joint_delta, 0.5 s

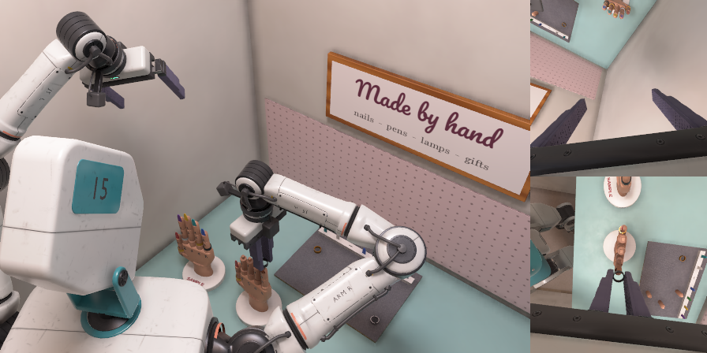R joints 123 57 -94 124 -62 99 15, 331 -224 1039, 0 0 -100, 80 -59 0, 21. L joints 151 2 -101 47 -60 97 -128, 496 15 1379, 56 -10 -82, -5 99 -15, 128. Torso joints 319. Base. Camera -338 -342 1930, 73 11 -68, 9 -99 -6

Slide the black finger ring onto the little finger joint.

R469509487525466471507479 B500500500
